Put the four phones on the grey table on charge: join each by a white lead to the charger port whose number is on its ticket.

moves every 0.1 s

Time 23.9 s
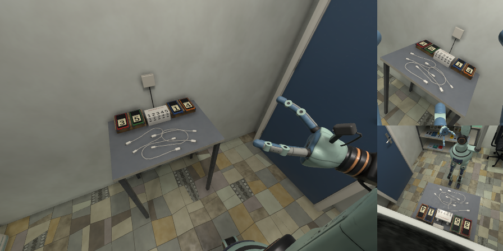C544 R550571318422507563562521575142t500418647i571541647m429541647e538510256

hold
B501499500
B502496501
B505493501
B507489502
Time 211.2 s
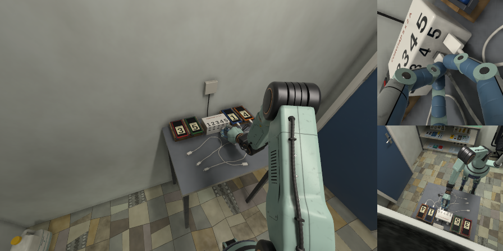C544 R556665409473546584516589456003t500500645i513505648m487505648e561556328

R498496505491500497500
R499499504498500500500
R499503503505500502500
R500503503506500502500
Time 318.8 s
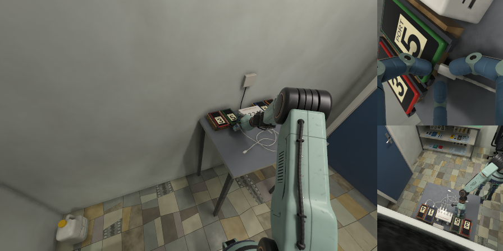C544 R579667424473571565514569429024t500480633i518510633m483510633e571561328

R501498496503499498500
R503499491505499497500
R505499487505499496500
R504499487505499496500
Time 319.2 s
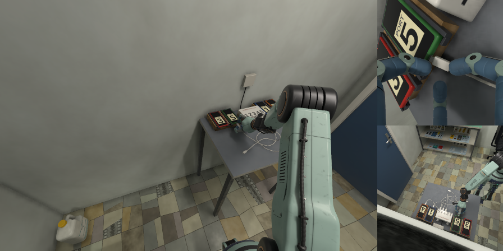C544 R581666419475568569519573434024t500480633i518510633m483510633e571558326

R502499490504499497500
R501500495
R501500499501500500500
hold
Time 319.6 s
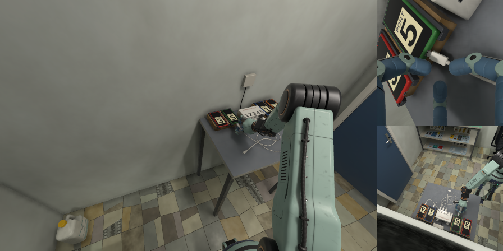C544 R581666418476566571520575437024t500480633i518510633m483510633e571557325

hold
R499501504505496502500
R499503509510493504500
R500505511513492505500
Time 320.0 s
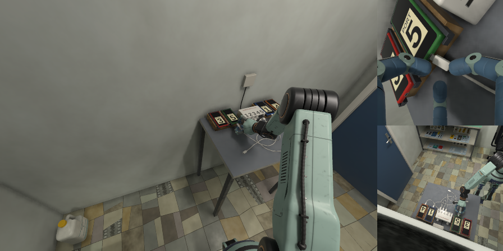C544 R581666420469558575522581446024t500480633i518510633m483510633e574560326

R500506510513492505500
R500506507512493505500
R500506503510494505500
R500504501506497503500
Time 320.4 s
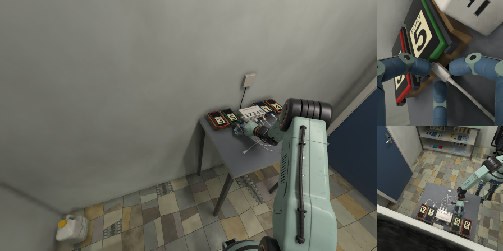C544 R580668423458544580521590461024t500480633i518510633m483510633e579571329

hold
hold
Rt500506500i495497500m505498500
hold
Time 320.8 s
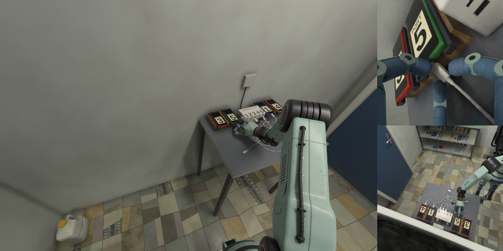C544 R580668423458543580520590462020t500482633i516509633m484509633e580572329

Rm505497500
Rt500504500i495497500m505497500
Rt500504500i499500500m500499500
Rt500504500
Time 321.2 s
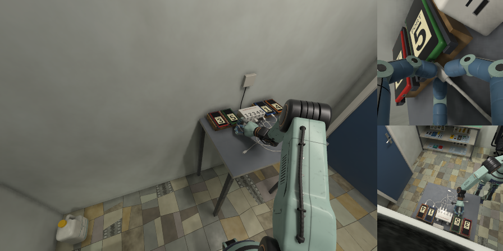C544 R580668423458543580520590462012t500488633i513507634m487507634e580572329

Rt500500499i497498497m503498497
Rt500501497i493496495m508496495
Rt500504496i489494493m511494493
Rt500505496i488494492m512494492
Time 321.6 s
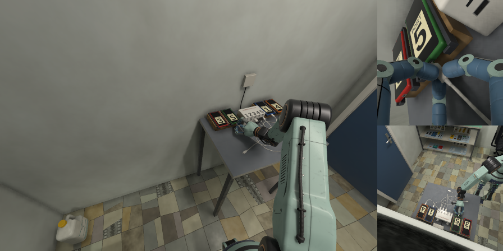C544 R580668423458543580520590462008t500490630i512505632m488505632e580572329

R500500500499500500500
R499499501494502497500i489496493
R498498501489504494500t500503499
R497497500486505493500
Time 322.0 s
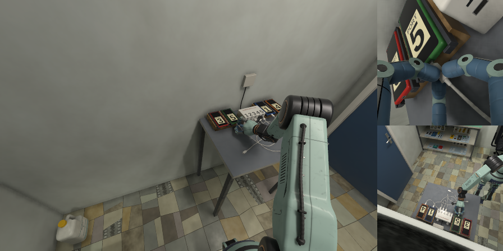C544 R580668423464553576523585452007t500491629i512505632m488505632e577568329

R497498500484506493500t500502500
R498498500484506493500
R498497501485505494500m512496492
R497497501485505494500i489496492
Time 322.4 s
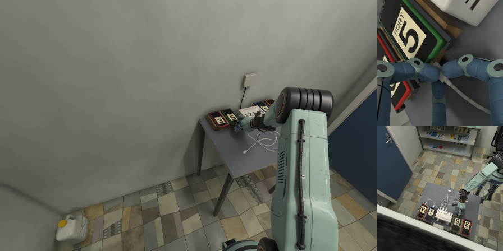C544 R580667422474572564525569433007t500491629i512505632m488505632e571560327

R497498501485506494500
R499498502490504496500
hold
hold
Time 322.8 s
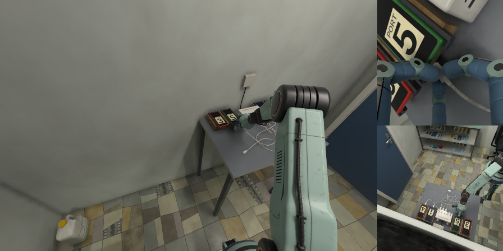C544 R580667422480580557525560424007t500491629i512505632m488505632e568558327

hold
hold
R499501501
R499501502t500501501i488496492m513496491
hold
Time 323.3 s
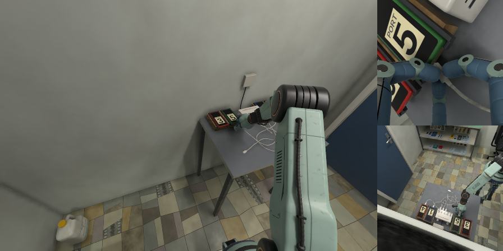C544 R580666422481580557525560424007t500491629i512505632m488505632e568558328

R499501503
hold
R498502503
hold
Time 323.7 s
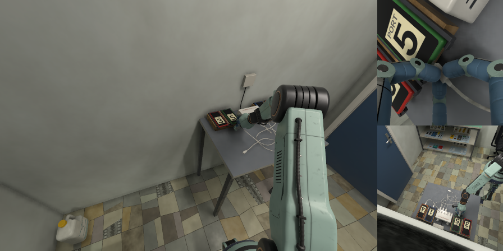C544 R579666423481580557525560424007t500492629i512506632m488506632e568559328

hold
Rt500499502
hold
Rt500501501i486494489m515494488
R499501503t500503500i483493486m518493485
R499501504t500504499i482492485m519493484
R498502504
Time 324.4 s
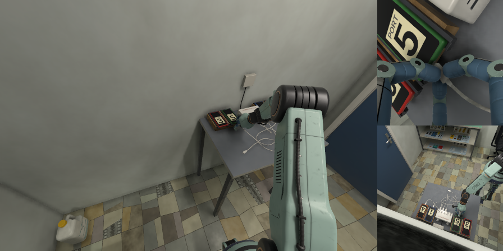C544 R579666423481580557525560424007t500492629i512506632m489506632e568559328

hold
Rt500503500i482492486m518492485
hold
hold
R498501504
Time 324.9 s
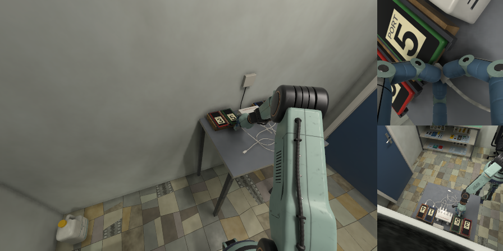C544 R579667423481580557525560424006t500492629i512506632m489506632e567559328

R498501505
Rt500502501i482493486m518493485
R498501505t500503500i480491483m520491482
R498501506t500504499i479490481m522490480
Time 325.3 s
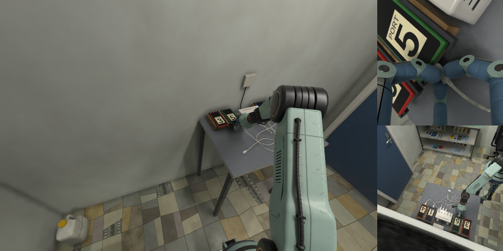C544 R579666424481580556525560424006t500493629i511507632m489507632e567559328

R497502506
R497502506t500503500
R497501507
hold
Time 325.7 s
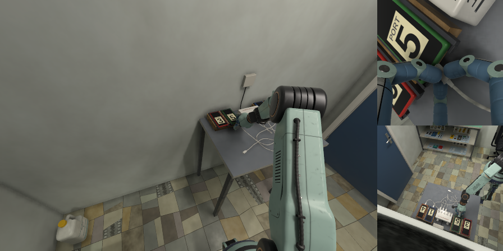C544 R579667424481580556525560424006t500493628i511507632m489507632e567560328

R498501505
hold
R499501503
R499501502
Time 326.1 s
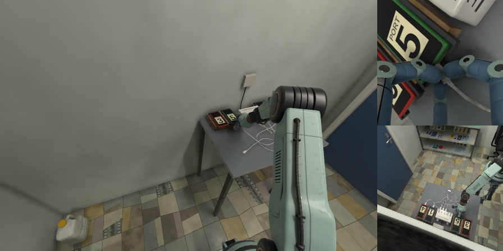C544 R579667424481580557525560424006t500493628i511507632m489507632e567560328

R499501501t500502501i483492486m517492485
Rt500501500i493497496m507497496
R500500500t500499500i501501500m499501500
R500499500t500497500i503502500m497502500
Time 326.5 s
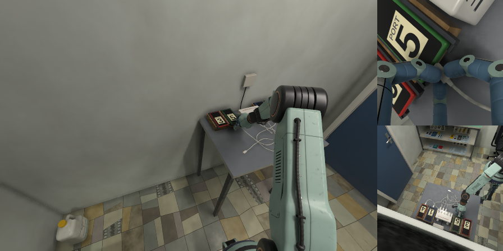C544 R579667424481580557525560424008t500493629i512507633m487507633e567559328

R500497500t500494500i504503500m496503500
R501495497t500492502i505503500m496503500
R502495493t500492503i503502500m497502500
R503496492t500494503i501501500m499500500
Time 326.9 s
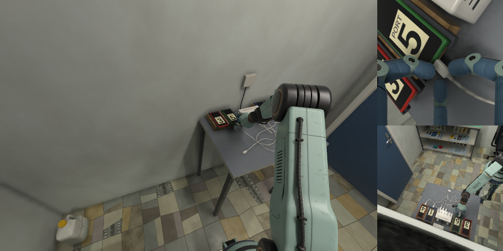C544 R580665422481580557525560424021t500484631i517510633m483510633e567557327

R503498492
R502499495t500498501
Rt500499501i500499500
hold
hold
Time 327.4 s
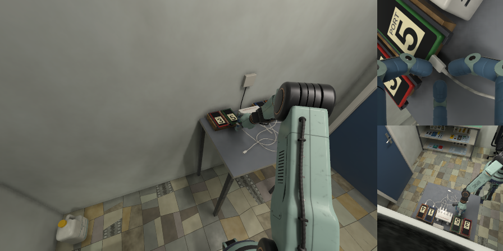C544 R580664420481580557525560424022t500481633i517510632m484509632e568556326

R500495498500499500500t500499500i501500500m499501500
R502488495500497500500
R504481491500492499500
R505478486500487499500
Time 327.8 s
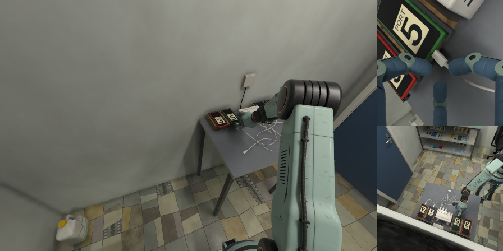C544 R581659418478580555530560426024t500480633i517509632m483510633e569552323

R506480481499479500500
R507484478498472500500
R507491477498467499500
R507496476498465499500
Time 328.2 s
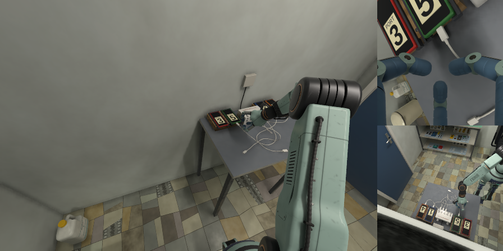C544 R583653408460582542557558441024t500480633i518510633m483510633e574551321

R506500477498464499500
R505502477498464499500
R505503477499464499500
R505504478499464499500
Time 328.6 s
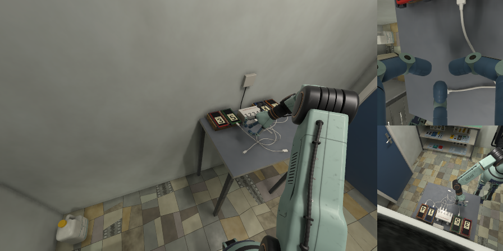C544 R585653397447583515580555478024t500480633i518510633m483510633e580558323

R505506479499465498500
R504508479500465498500
R502512481500466499500
R502517482500467499500
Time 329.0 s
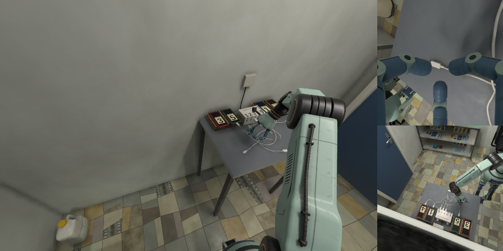C544 R587656388448585488582553521024t500480633i518510633m483510633e581566327

R502521487500473499500
R501521492500480499500
R500517495500488499500
R500513498500493499500
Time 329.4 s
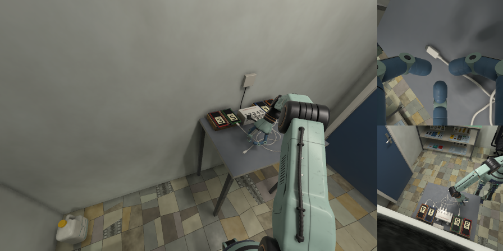C544 R587664383456586473573552545024t500480633i518510633m483510633e580574330

hold
hold
R500500500
hold
R499500500
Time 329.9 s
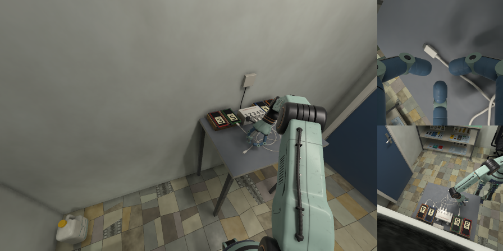C544 R587666383457586472572552547024t500480633i518510633m483510633e580575331

R497501498
R495503494
R490506488500499500500
R486509484
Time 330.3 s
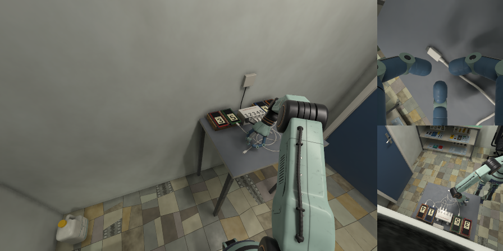C544 R585668380457586472571551548024t500480633i518510633m483510633e578572330

R486513485500499500500
R489515488
R493513492
R496509496
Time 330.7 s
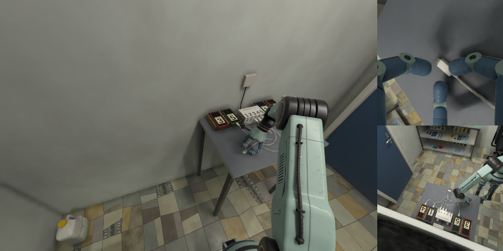C544 R580674375457586471571552548024t500480633i518510633m483510633e576569330

R498505498
hold
hold
R501501501
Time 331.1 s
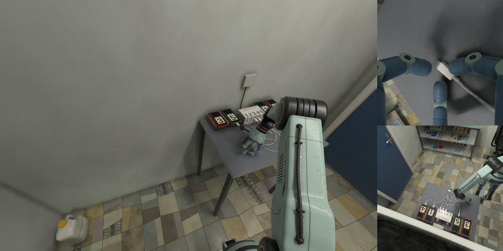C544 R579675374457586471571552548024t500480633i518510633m483510633e576570330

R501503502
R501504501
R500503500
R500502500
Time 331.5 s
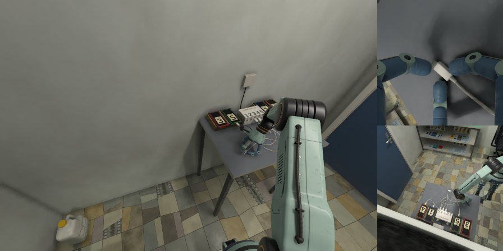C544 R580676375457586471571552548024t500480633i518510633m483510633e576571330

R500502500
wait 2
Ri499501500
Rt500505500i495499500m504498500
hold
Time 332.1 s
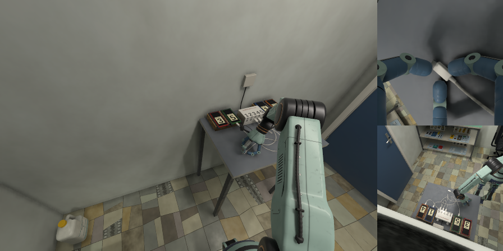C544 R580677375457586471571551548020t500482633i516509632m484509632e576571331

Rt500505500i496498500
Rt500504500i496498500m504498500
Rt500504500i496498500m504498500
Rt500504500i496498500m504498500
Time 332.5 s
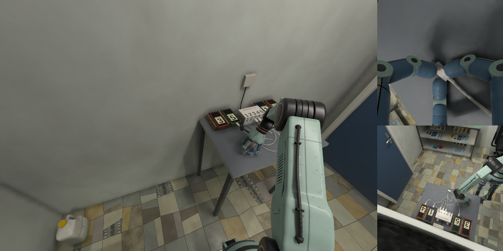C544 R580677375457586471571551548012t500488633i513507633m487507633e576571331

Rt500504500i500501500m500501500
Rt500504500
Rt500505500i500501499
Rt500505500
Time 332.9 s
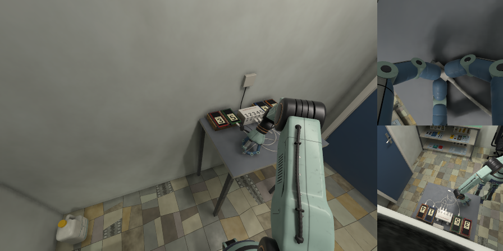C544 R580677375457586471571552548009t500493633i513507633m487507633e576571331

Rt500500499i498499499m502499499
Rt500500498i495497497m505497497
Rt500500498m506497497
R500499500t500502498i493497496m507497496
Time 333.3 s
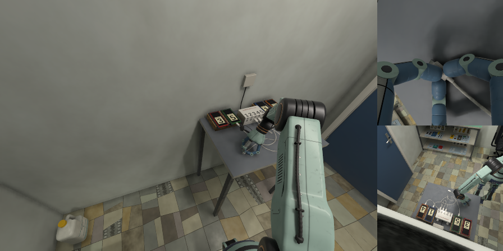C544 R580677375457586471571552548007t500494631i513505632m487506632e576571330

R500497500t500503499
R500496500t500503499i492498496m508498496
R500495500t500502499i491497495m509497495
R500493500
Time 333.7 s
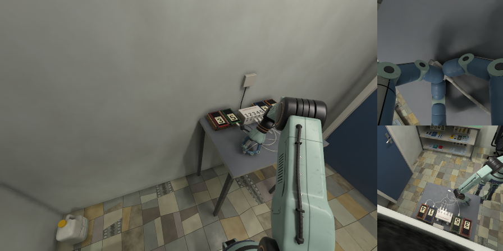C544 R580675375457586471571551548005t500496630i513505633m487505633e576570330

R500491500
R500491500
R500491500
R500495500
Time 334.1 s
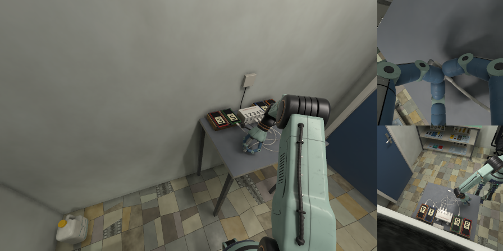C544 R580671375457586471571551548004t500497629i513504632m487504633e576568329

hold
hold
R498499501500503500500
R494498502500507500500
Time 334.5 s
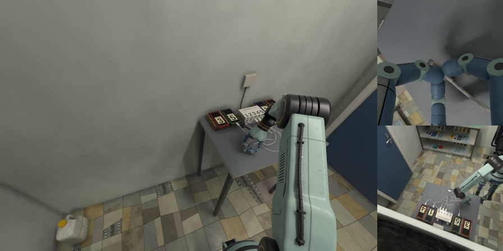C544 R579671375456586473573551546004t500497629i513504632m487504633e576567329

R490497503500513500500
R485495504500519499500
R480494504500525499500
R477493505500529500500
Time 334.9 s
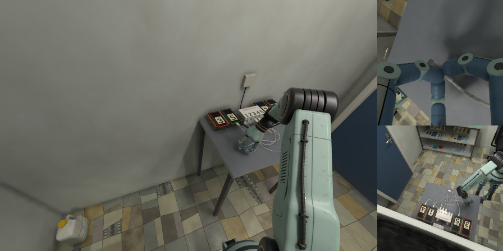C544 R572669377451586487584551521004t500497629i513504632m487504633e574561327

R476493506500532499500
R475492506500532499500
R475492506501531499500
R475493506501532499500
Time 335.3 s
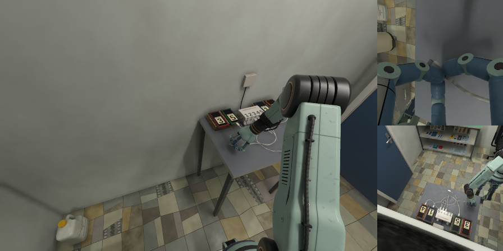C544 R561666381452587511584550480004t500497629i513504632m487504632e568549321

R475493506500532499500
R475493506500531500500
R474493506500531500500
R476493507499531499500
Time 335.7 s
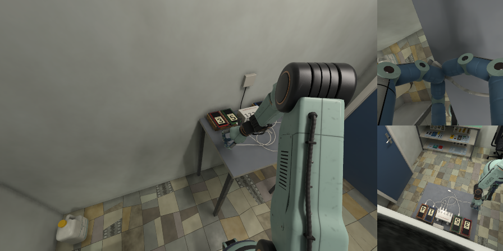C544 R550663384463587532566549443004t500497629i513504632m487504632e558540316

R484494508499531499500
R495497511500531499500
R514502517500526499500
R529506524500520500500
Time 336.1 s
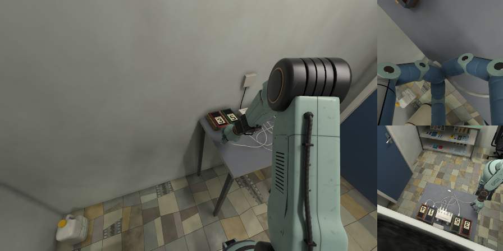C544 R552662391480588543537548420004t500497629i513504632m487504632e552537314

R529508530500514500500
R520508532501509500500
R511505527
R505503519
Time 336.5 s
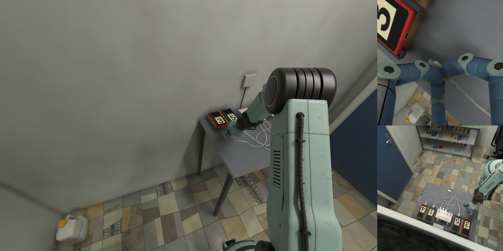C544 R560665403484588546527548417004t500497629i513504632m487504632e556544320

R501501509500500499500
R500500503
hold
hold
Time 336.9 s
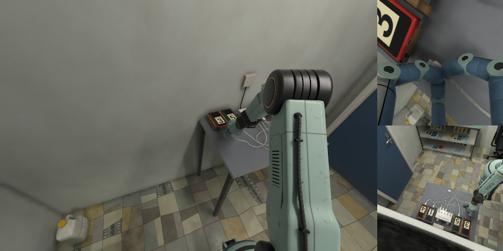C544 R560666405485588545528548417004t500497629i513504632m487504632e556546321

R499501505
R497501510501500501500
R495501514
R495501515500500501500
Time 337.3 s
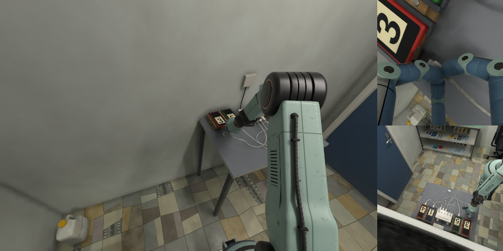C544 R559666409484587546527549417004t500497629i513504632m487504632e555548323

R496501514
R497500510
R498500505
hold
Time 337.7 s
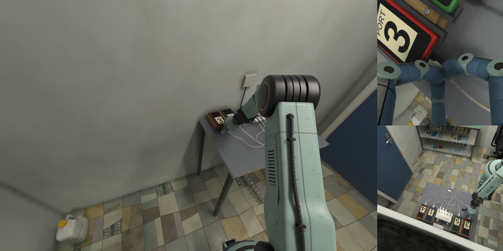C544 R558666413484587546527549417004t500497629i513504632m487504632e555550325

hold
R500499500
hold
R499501501
R498501502501501500500
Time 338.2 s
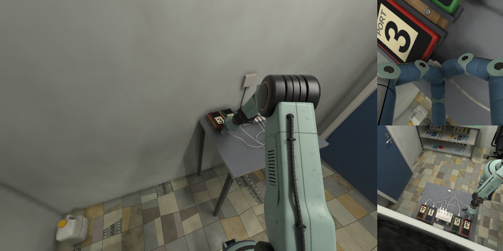C544 R558666413484587546527549417004t500497629i513504632m487504632e555550325

R499501502
R499500501
R500500502
R499500502
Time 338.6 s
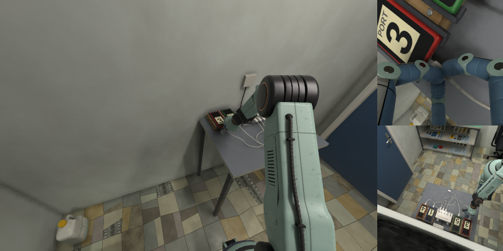C544 R557666414484587547526549417004t500497629i513504632m487504632e554551325

R499500502
R499500503
R499501502502502501500
R499501501504504501500
